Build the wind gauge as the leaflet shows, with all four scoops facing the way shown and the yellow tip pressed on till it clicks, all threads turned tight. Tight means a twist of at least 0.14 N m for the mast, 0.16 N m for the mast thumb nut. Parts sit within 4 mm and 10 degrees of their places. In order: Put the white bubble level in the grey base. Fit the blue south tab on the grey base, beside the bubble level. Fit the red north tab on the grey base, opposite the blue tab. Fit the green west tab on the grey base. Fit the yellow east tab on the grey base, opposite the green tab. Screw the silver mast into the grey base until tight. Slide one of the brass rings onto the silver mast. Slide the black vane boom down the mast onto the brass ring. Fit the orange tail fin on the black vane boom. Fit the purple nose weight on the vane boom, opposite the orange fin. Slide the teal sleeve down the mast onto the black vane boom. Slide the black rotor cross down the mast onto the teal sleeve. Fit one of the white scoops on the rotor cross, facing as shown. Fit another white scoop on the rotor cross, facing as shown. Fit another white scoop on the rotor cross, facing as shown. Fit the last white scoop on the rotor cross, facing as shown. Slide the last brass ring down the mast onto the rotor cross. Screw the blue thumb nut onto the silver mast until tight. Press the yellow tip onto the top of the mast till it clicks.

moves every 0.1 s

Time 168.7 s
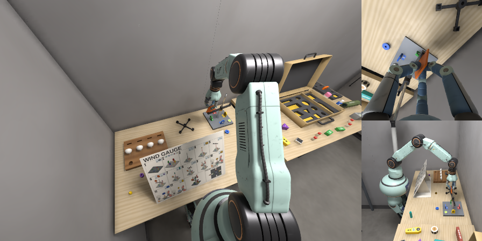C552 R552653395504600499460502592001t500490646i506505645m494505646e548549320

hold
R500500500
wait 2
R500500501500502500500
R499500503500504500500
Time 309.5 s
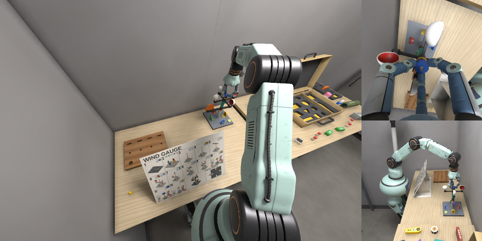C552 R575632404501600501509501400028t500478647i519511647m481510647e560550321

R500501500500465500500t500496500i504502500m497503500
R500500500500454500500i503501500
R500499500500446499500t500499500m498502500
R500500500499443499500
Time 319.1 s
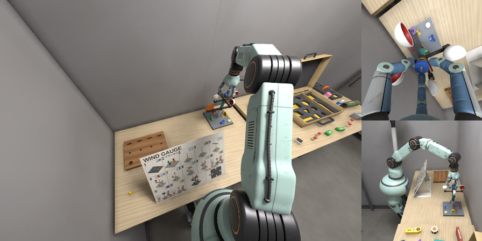C552 R575632404501600501438501422036t500474647i523513647m478513647e560550321

R500500500500477500500
hold
hold
hold
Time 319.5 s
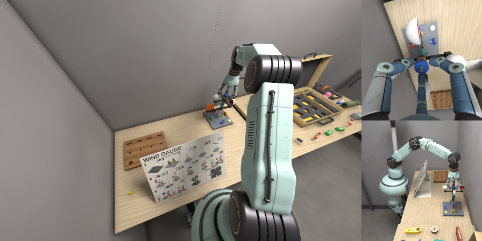C552 R575632404501600501462502407036t500474647i523513647m478513647e560549320

R500500500500504500500t500505500i495497500m505497500
R500500500500509500500
R500500500500521500500t500505500i495497500
R500500500500534501500t500500499i495497500m501499500
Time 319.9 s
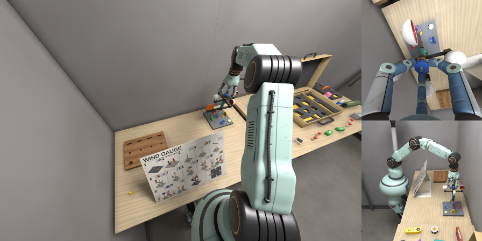C552 R575632404501600501447502415029t500477647i520511647m481511647e560549321

R500501500500546501500t500505498i494497497m506496497
R500501500501554500500t500509496i489494494m511493494
R500500500501557500500t500511496i488494494m512492494
R500500500500557501500t500511496i487493494m513492494
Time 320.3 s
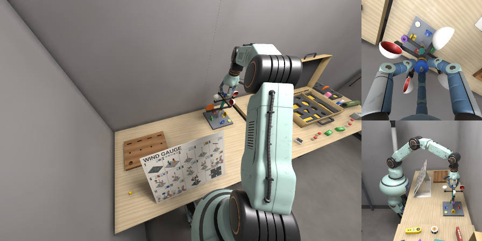C552 R575632404501600502403501476026t500478646i518510647m482511646e560549320

R500500500500557501500t500512495i486493493m514491493
R500500500501557500500t500512495i485492492m515490492
R500500499501558500500m514490492
R500500500501558501500
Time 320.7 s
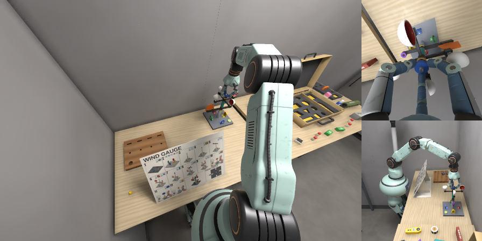C552 R575632404501600502413500549026t500479646i518510646m482511646e559549320

R500500500500558501500
R500500500500557501500
R500500500501557501500
R500500499501557500500
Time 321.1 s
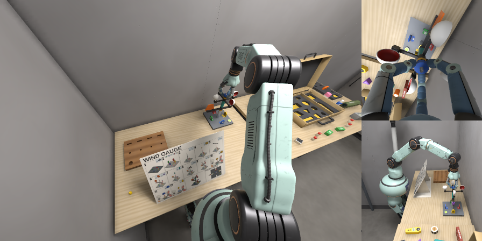C552 R575632404500600501492499600026t500479646i518511646m482510646e560550321

R500500499501558500500
R500500500501558501500
R500499500501557501500
R500500499500557501500
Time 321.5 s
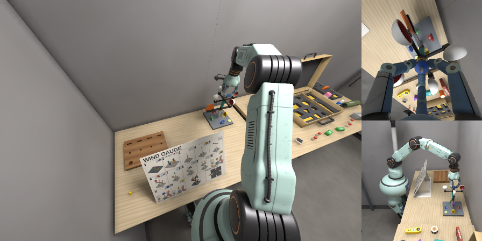C552 R575632404501600501571499570026t500479646i518511646m482511646e560550321

R499500500500558501500
R500500500501558500500
R500500499501557500500
R499499499501558500500
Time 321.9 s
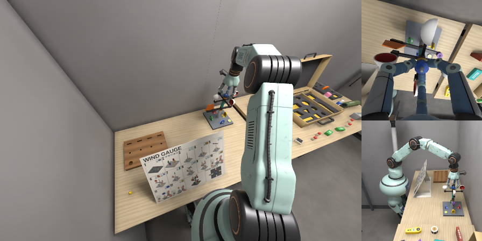C552 R575633404501600501600500491026t500479646i518511646m482511646e560550321

R500500500500557500500
R500500500501557501500
R500499500501557500500
R500500500500557500500
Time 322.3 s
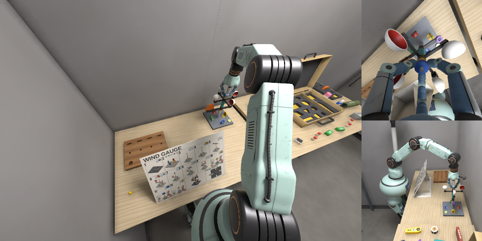C552 R575633404500600501566501425026t500479646i518510646m482511646e560550321

R499500500500549500500
R500499499501539500500
R500500500501522500500
R500500500500508500500
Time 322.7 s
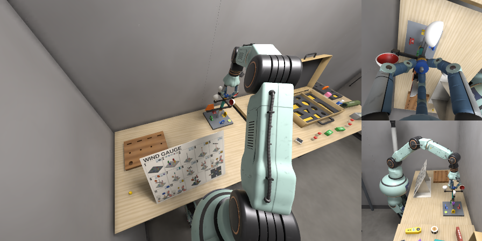C552 R575633404501600502504502400026t500479646i518510646m482511646e560550321

hold
hold
R499499500500496500500t500509497i488494495m510492495
R499499500500491500500t500503499i496498499m504497499
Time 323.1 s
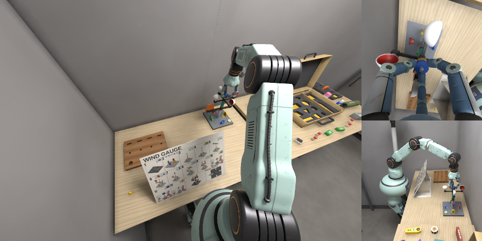C552 R575633404501600501504501400026t500479646i518511646m482510646e560550321

R500500500500479500500t500499500i501500500m499501500
R500500500500465500500t500497500i503501500m498502500
R499500500499454500500t500496499i504501499m497502499
R500500500499446499500t500497500
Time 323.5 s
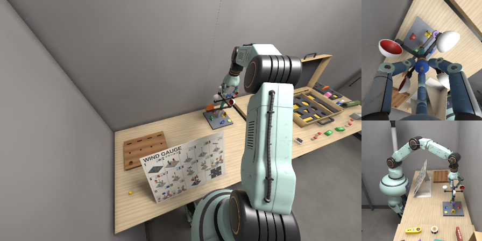C552 R575632404500600501550501414032t500476646i521513647m480512646e560550321

R500500500500443499500t500499500
R500500500500443500500m499501500
R500500500499442500500m499501501
R500500500499442499500t500499500i501501501
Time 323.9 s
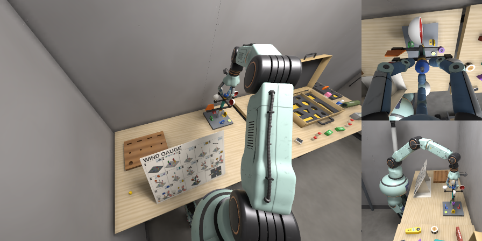C552 R575632404500600501598500483035t500474646i522513646m478513646e560550321

R500500500500443499500
R500500500499443500500
R500500500499443500500
R500500500499442500500
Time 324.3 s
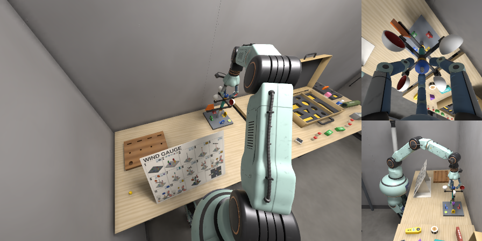C552 R575632404500600501576499564037t500474646i523514647m477513647e560550321

R500500500500443499500
R500500500500442499500
R500500500499442500500
R500500500499443500500
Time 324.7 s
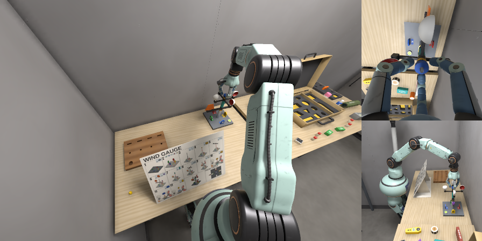C552 R575632404500600501500499600037t500473646i523514647m477513647e560550321

R500500500499442499500
R500500500500443499500
R500500500500443500500
R500500500499443499500
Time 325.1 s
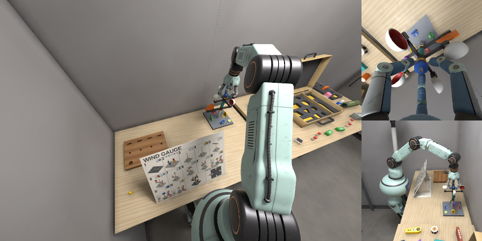C552 R575633404500600502431499573037t500473646i523514647m477513647e560549320

R500500500499442499500
R500500500499442500500
R500500500500442500500
R500500500500442499500
